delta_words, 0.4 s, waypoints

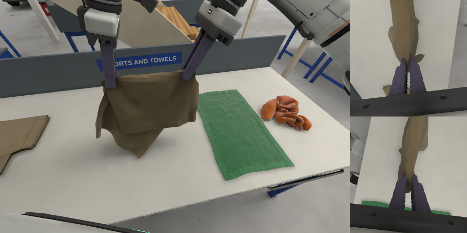R 30 228 366, -44 89 -10, -20 1 98, 11. L -175 227 326, -24 97 -6, 20 -1 -98, 6. Base. Head 9 49. Camera 1366, 0 75 66, 100 0 0

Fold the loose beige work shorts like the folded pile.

R right 0 close 5 L right 0 close 1 B497500503
